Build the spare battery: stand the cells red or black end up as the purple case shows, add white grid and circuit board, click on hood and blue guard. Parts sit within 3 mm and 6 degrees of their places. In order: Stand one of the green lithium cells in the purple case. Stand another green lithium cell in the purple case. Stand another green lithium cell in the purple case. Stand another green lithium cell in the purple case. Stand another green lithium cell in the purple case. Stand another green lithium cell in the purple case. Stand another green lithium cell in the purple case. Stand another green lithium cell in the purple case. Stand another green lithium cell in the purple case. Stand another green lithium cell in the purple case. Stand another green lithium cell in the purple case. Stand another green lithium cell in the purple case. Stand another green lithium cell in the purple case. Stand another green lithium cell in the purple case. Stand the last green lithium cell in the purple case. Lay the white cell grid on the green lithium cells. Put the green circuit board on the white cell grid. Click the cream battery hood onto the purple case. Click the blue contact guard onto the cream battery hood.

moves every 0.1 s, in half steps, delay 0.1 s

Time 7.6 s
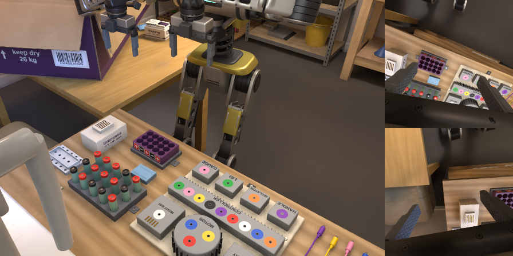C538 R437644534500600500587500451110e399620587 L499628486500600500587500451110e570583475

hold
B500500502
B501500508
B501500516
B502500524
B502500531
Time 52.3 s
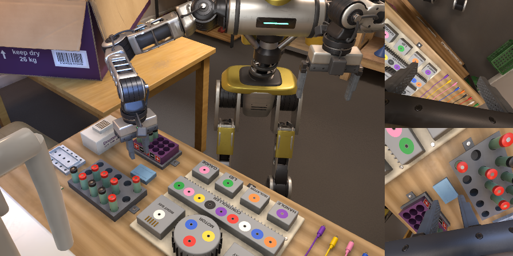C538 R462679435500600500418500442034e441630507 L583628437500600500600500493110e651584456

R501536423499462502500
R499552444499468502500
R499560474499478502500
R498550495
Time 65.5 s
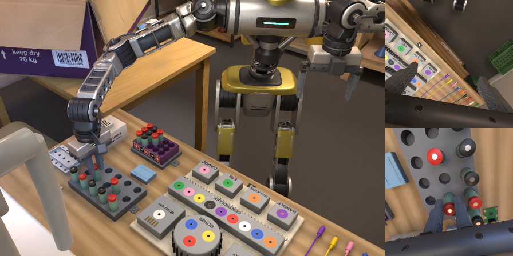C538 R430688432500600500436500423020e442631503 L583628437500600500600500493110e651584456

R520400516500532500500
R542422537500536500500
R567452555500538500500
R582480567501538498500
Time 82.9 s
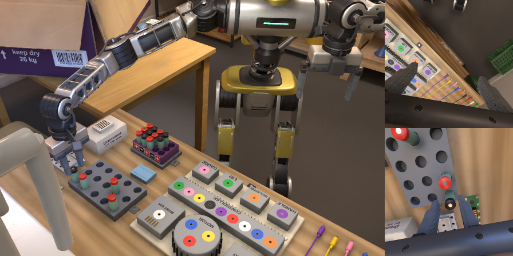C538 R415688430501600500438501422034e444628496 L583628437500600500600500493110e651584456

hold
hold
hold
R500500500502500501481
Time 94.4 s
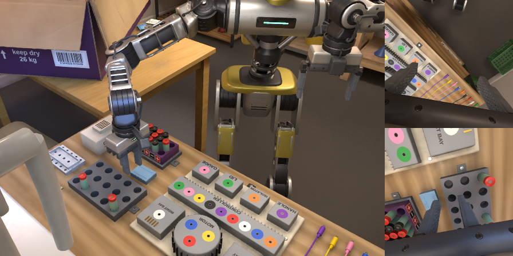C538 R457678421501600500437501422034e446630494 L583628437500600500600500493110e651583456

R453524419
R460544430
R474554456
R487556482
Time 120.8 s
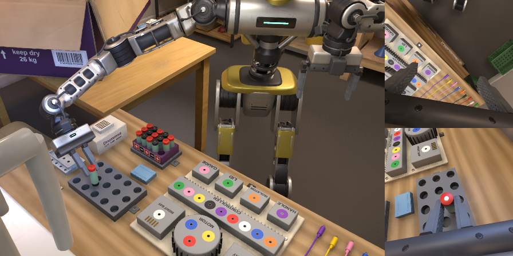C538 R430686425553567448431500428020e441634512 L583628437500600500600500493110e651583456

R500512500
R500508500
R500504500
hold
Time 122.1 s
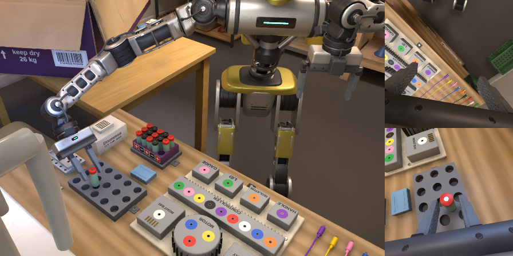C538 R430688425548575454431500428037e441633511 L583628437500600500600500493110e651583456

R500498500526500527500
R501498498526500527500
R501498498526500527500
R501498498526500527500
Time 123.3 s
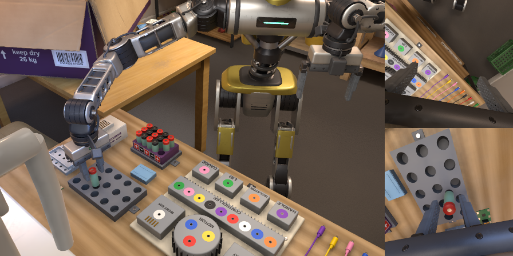C538 R431686424500600500431500428037e445628495 L583628437500600500600500493110e651583456

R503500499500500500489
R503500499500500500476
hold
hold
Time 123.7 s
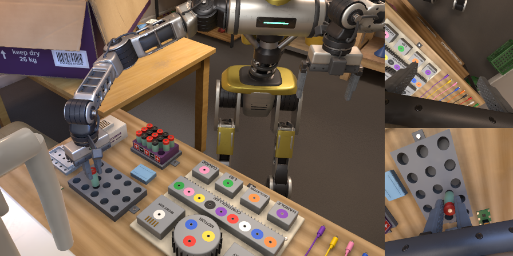C538 R431686424500600500431500428020e445628495 L583628437500600500600500493110e651583456

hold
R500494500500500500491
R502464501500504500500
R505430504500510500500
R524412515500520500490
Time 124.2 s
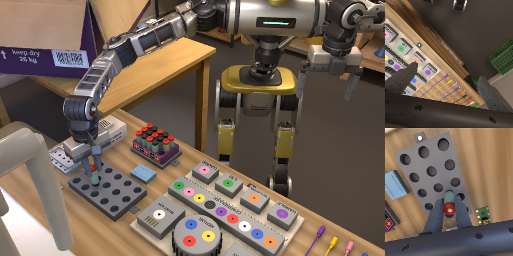C538 R431681424500600500429500430021e444627495 L583628437500600500600500493110e651583456

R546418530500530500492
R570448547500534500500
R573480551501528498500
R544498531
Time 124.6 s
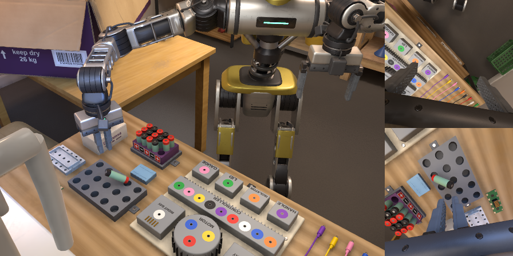C538 R442667432499600499416499445013e440622502 L583628437500600500600500493110e651583456

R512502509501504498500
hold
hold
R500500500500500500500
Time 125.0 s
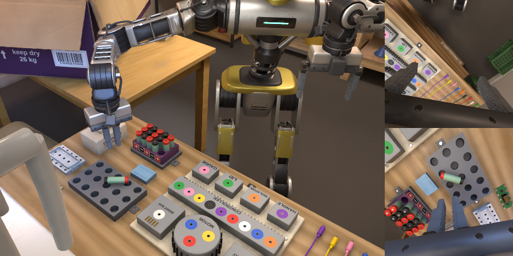C538 R445667434500600500414500449013e439621506 L583628437500600500600500493110e651583456

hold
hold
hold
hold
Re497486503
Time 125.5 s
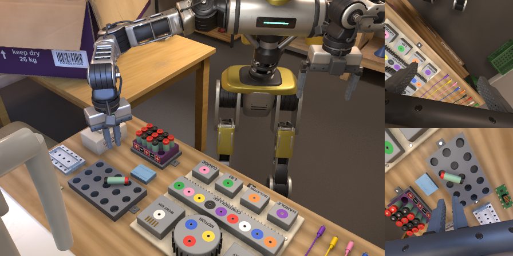C538 R445667434500600500414500449013e439621506 L583628437500600500600500493110e651583456

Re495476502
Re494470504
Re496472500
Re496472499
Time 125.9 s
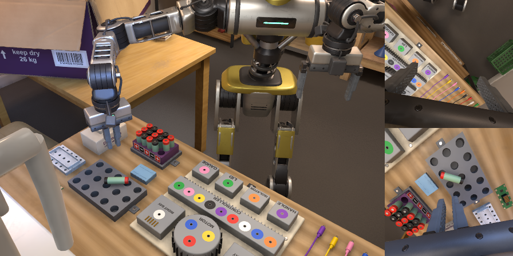C538 R445667434500600500414500449013e438617506 L583628437500600500600500493110e651583456

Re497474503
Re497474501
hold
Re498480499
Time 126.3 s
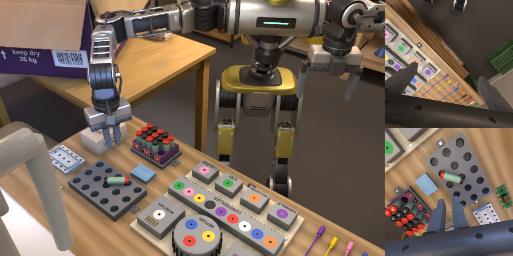C538 R445667434500600499414500449013e437611506 L583628437500600500600500493110e651583456

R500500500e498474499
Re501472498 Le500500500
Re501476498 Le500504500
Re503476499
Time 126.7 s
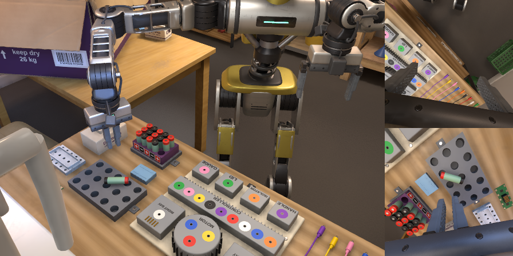C538 R445667434500600500414500449013e437607506 L583628437500600500600500493110e651583456

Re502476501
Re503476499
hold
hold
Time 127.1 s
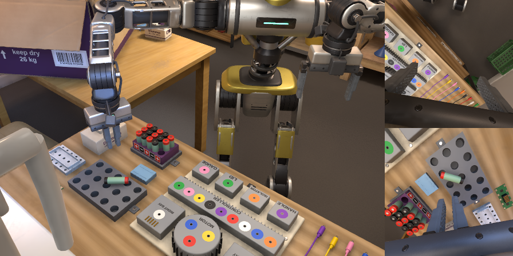C538 R445667434500600499414500449013e438602505 L583628437500600500600500493110e651584456

hold
hold
R503504497494514498523
R507510494488528493500
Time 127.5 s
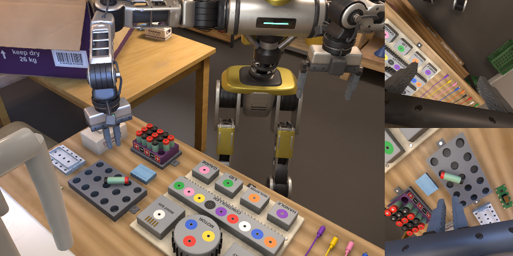C538 R445667434500600499414500450016e438601505 L583628437500600500600500493110e651584456

R507512492484534492500
R507512492483534494500
R505512491482534496500
R505512491482534496500
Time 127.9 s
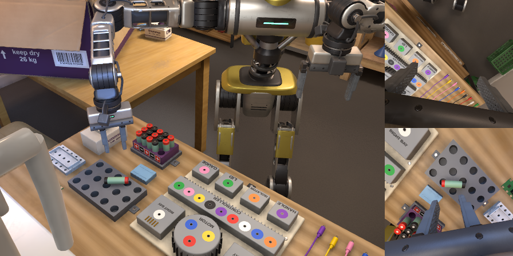C538 R447670432503599487404499472036e436603509 L583628437500600500600500493110e651584456

R505512491484534496500
R505512493484534498500
R505512493483534500500
R503510493483534500500
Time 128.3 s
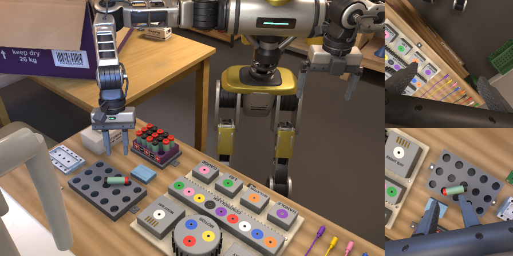C538 R448672431500597474400499498036e435605514 L583628437500600500600500493110e651584456

R503510491482534502500
R503512493482534502500
R502512494482534502500
R502510494483536504500
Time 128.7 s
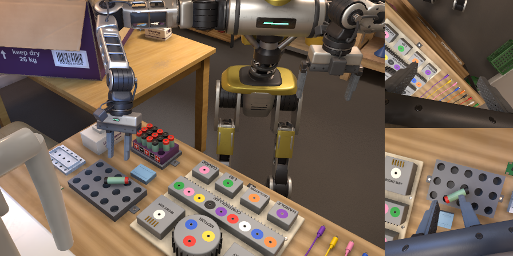C538 R449675429491592463403500523036e435606517 L583628437500600500600500493110e651584456

R502510494485536507500
R500510494485534507500e505498487
R500512496485534507500e503496482
R500510496485534507500
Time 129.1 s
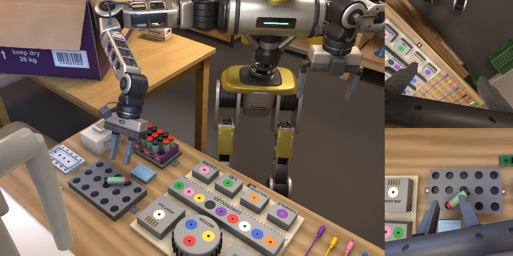C538 R449677428476587456412499547036e435607515 L583628437500600500600500493110e651584456

R499512497486534510500
R499512497486536510500
R499512497488536510500
R498510499487536512500
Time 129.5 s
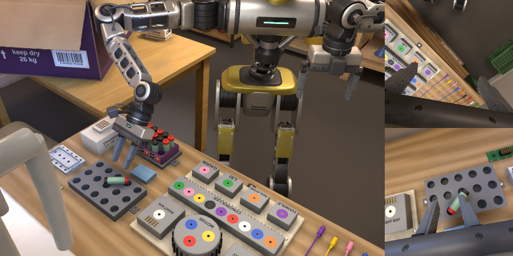C538 R449679427459580456426500567036e436607509 L583628437500600500600500493110e651584456

R498510499488534515500
R498510499491534514500
R497510501491534514500e522506446
R497510503491534514500e527510446
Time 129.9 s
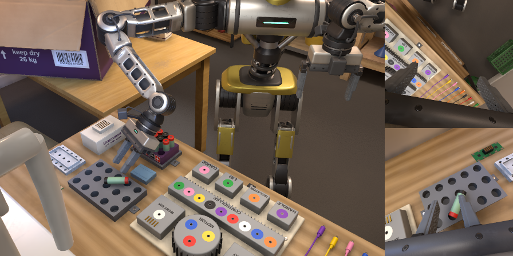C538 R448681427441572462446500584036e440609499 L583628437500600500600500493110e651584456

R497510503492534516500e528512447
R499512504494536517500
R499512504494536515500
R499510504496534516500
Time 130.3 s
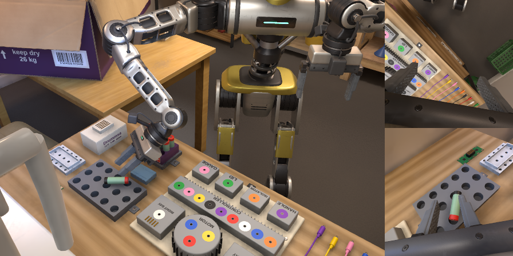C538 R448684428425562476469500595036e446612488 L583628437500600500600500493110e651583456

R497510507498534516500
R498514506498532516500
R499520504498524512500
R501526503499516508500
